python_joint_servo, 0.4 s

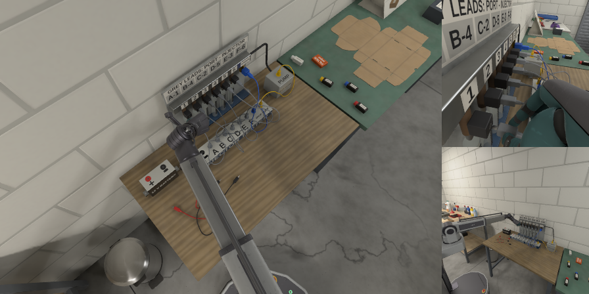R joints 2 87 260 -40 -58 107, 917 -128 1002, 54 5 -84, 8 -100 -1, 0, tips 17 38 120, 17 62 122, 7 32 70, -8 28 64, -17 31 57. Torso joints 696. Base. Camera 362 40 1949, 38 -20 -90, -50 -87 -2
arm.servo_j([0.039, 1.527, 0.260, -0.691, -1.017, 1.867])
arm.gripper.move(0.000)
arm.move_thumb(0.017, 0.038, 0.120)
arm.move_index(0.017, 0.062, 0.122)
arm.move_middle(0.007, 0.032, 0.070)
arm.move_ring(-0.008, 0.028, 0.064)
arm.move_little(-0.017, 0.031, 0.057)
torso.move(0.696)
base.move(0.000, 0.000, 0.000)

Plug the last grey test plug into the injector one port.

arm.servo_j([0.035, 1.525, 0.268, -0.692, -1.017, 1.869])
arm.move_thumb(0.019, 0.053, 0.114)
arm.move_index(0.019, 0.045, 0.117)
arm.move_middle(0.007, 0.032, 0.071)
arm.move_ring(-0.008, 0.029, 0.063)
arm.move_little(-0.017, 0.031, 0.058)
